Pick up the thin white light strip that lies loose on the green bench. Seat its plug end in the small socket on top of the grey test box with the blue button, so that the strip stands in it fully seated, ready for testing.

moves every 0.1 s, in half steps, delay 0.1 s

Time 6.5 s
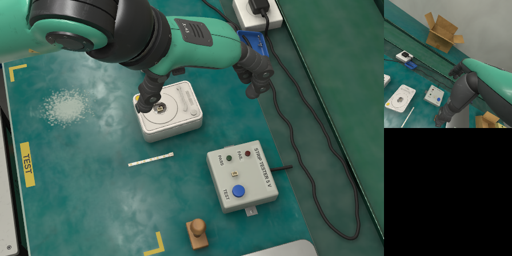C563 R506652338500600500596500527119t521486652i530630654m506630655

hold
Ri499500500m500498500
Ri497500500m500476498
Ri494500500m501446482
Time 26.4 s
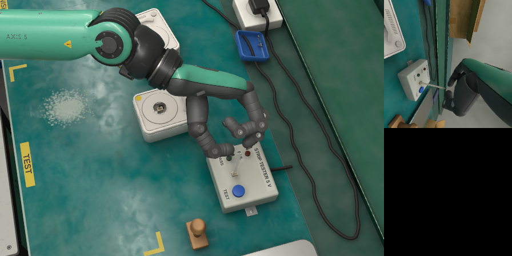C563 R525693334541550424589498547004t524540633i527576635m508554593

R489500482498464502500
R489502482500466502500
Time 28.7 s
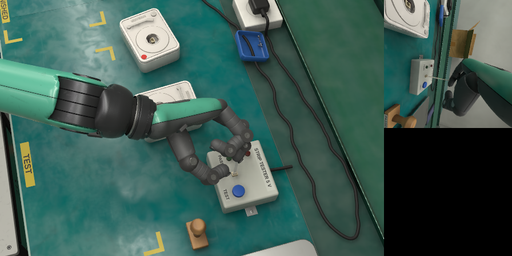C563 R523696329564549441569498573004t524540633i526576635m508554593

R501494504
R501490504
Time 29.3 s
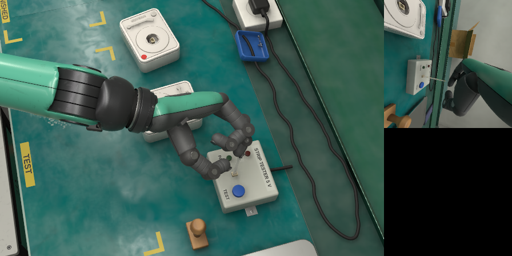C563 R523693330563549441569499573004t524540633i526576635m508554593

hold
hold
R500482502t500494500i499505500
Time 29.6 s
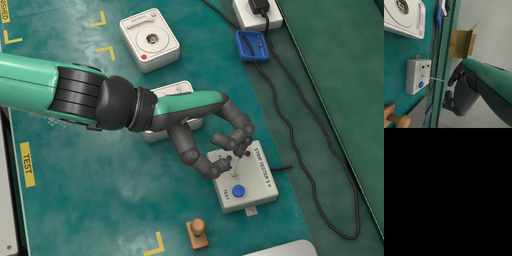C563 R523693330563549441569499573004t524540633i526576635m508554593

R495464505t500489502i499511500
R485448513t500485500i498514500
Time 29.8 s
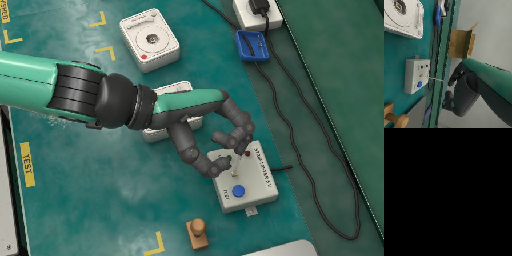C563 R523690330564549441569499573008t524538633i526579635m508554593

R477440522t497486508i497517509
R467440530t497484515i496517518
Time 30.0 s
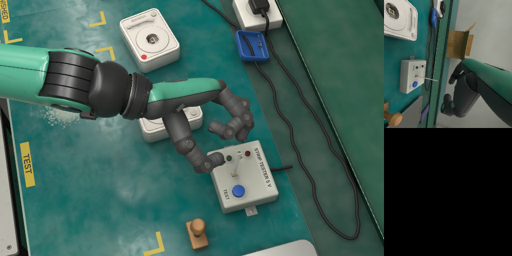C563 R520682333564549441569499573026t524526636i524591638m508554593

R462448535t498485518i497514517
R465460534t502489511
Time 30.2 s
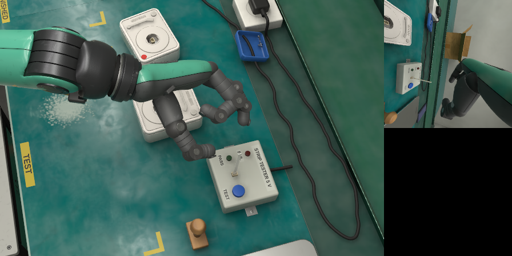C563 R517678335564549441569499573039t522519645i522601650m508554593

R472472527t501495504i500502502
R485488515t500499501
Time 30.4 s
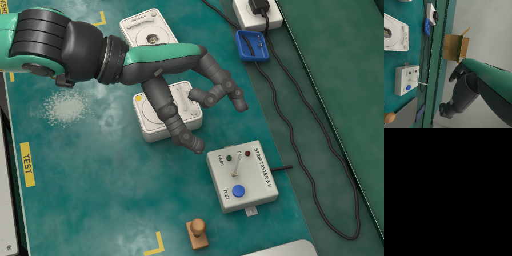C563 R512673340563549441569499573048t523511653i521605655m508554593

Rt499500500
Rt499499500
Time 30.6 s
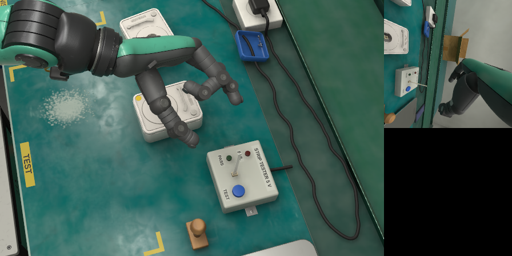C563 R512673340563549441569499573048t522511653i521605654m508554593

hold
hold
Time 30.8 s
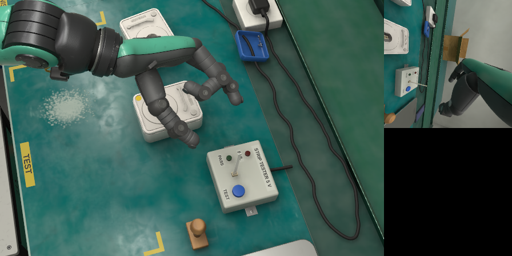C563 R512673340563549441569499573049t522511653i521605654m508554593

hold
hold
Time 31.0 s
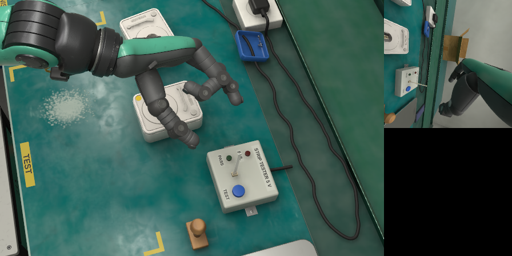C563 R512673340563549441569499573049t522510653i521605654m508554593

hold
hold
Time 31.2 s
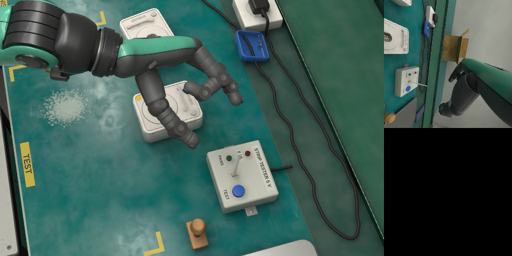C563 R512673340563549441569499573049t522510653i521605654m508554593

hold
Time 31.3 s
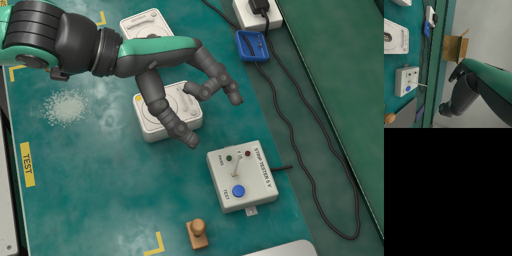C563 R512673340563549441569499573049t522510653i521605654m508554593

hold
hold
hold
R500498500
done
